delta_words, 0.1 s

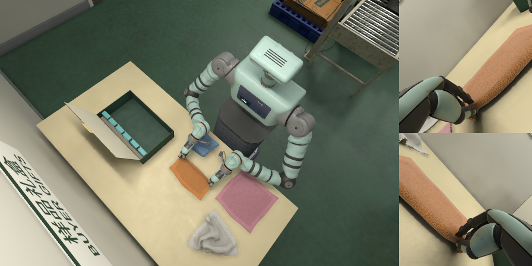R 3 1233 404, -18 97 -18, -68 -25 -69, 0, tips 14 36 103, 22 46 105, 4 46 104. L 156 1233 258, -18 97 -18, 68 25 69, 0, tips 16 -35 104, 20 -48 106, 3 -41 103. Base. Camera 1257, 7 91 41, 100 -7 0

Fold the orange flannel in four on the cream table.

R right 1 away 1t500507497i496493497m500499500 L right 1 away 1 open 1t498490496i498509496m501499500 B500500500
